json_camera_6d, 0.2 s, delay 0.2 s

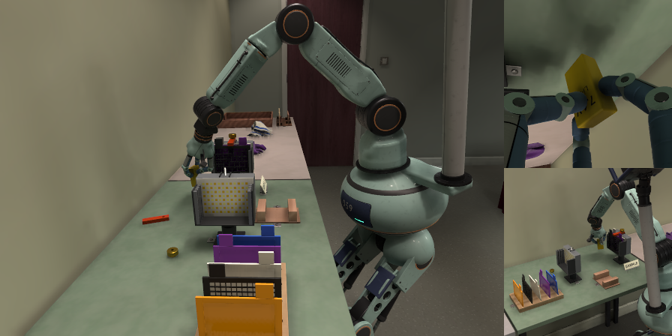R -200 10 1134, -27 72 64, -91 -40 7, 24, tips 0 -10 139, 24 6 145, -25 5 143. Base. Camera 1222, -4 -95 -31
{"arm": {"position": [-0.200, 0.010, 1.134], "rotation": [-0.306, 0.564, -0.767, -0.914, -0.400, 0.070], "gripper": 0.024, "thumb": [0.000, -0.010, 0.139], "index": [0.024, 0.006, 0.145], "middle": [-0.025, 0.005, 0.143]}, "base": [0.000, 0.000, 0.000]}

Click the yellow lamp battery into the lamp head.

{"arm": {"position": [-0.157, -0.017, 1.038], "rotation": [0.255, 0.554, -0.792, -0.869, -0.228, -0.439], "gripper": 0.009, "thumb": [0.000, 0.000, 0.134], "index": [-0.013, -0.007, 0.120], "middle": [0.011, -0.005, 0.122]}, "base": [0.000, 0.000, 0.000]}
